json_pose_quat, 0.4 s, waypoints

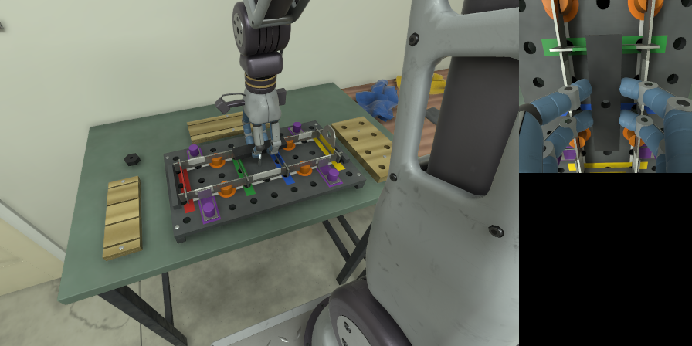R 715 9 78, 0 0 -100, 100 -1 0, 23, tips 18 -19 145, 18 20 145, -18 20 145, -18 -19 145. Camera 300 163 461, 64 -23 -73, -34 -94 0
{"arm": {"position": [0.715, 0.009, 0.078], "rotation": [0.001, 0.711, 0.703, 0.001], "gripper": 0.023, "thumb": [0.018, -0.019, 0.145], "index": [0.018, 0.020, 0.145], "middle": [-0.018, 0.020, 0.145], "ring": [-0.018, -0.019, 0.145]}}

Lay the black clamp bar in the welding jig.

{"arm": {"position": [0.716, 0.009, 0.067], "gripper": 0.008, "thumb": [0.018, 0.011, 0.129], "index": [0.018, -0.022, 0.120], "middle": [-0.018, -0.022, 0.120], "ring": [-0.018, 0.022, 0.120]}}
